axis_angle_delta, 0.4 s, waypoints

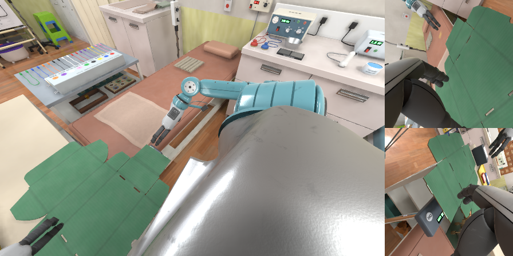R 379 -346 58, 36 -2 -93, 8 100 1, 96, tips 15 -36 106, 22 129 107, 4 130 108. L 417 127 130, 44 0 -90, -3 100 -1, 96, tips 15 12 123, 21 -106 124, 4 -106 125. Base. Head -62 52. Camera 112 -68 555, 29 -54 -79, -88 -47 0

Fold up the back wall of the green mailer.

right position: -0.1 0.1 0.0; rotation: -0.99 -0.05 -0.10 0.1; thumb: 0.0 0.0 0.0; index: 0.0 0.0 0.0; middle: 0.1 -0.1 0.1
left position: 0.0 0.1 0.0; rotation: -0.96 -0.24 -0.14 0.2
base: -0.1 -2.1 -0.7
